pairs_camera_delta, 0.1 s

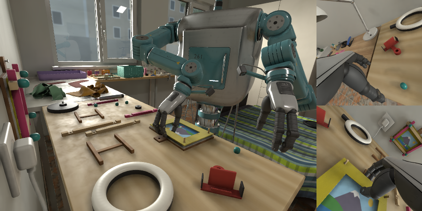R 35 88 565, -5 95 32, -82 15 -55, 29, tips 15 24 124, 25 68 125, 6 69 125. L 284 75 420, -8 94 34, 15 -32 94, 90, tips 15 6 125, 24 -100 125, 6 -99 125. Base. Camera 275, 4 -95 -30

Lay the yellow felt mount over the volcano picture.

R: position x=+0 y=+0 z=+0 grip=+2 thumb thumb_x=+0 thumb_y=-1 thumb_z=+0 index index_x=+0 index_y=+2 index_z=+0 middle middle_x=+0 middle_y=+1 middle_z=+0 | L: thumb thumb_x=+0 thumb_y=+0 thumb_z=+0 index index_x=+0 index_y=+0 index_z=+0 middle middle_x=+0 middle_y=+0 middle_z=+0 | base forward=+0 left=+0 turn_left=+0.0
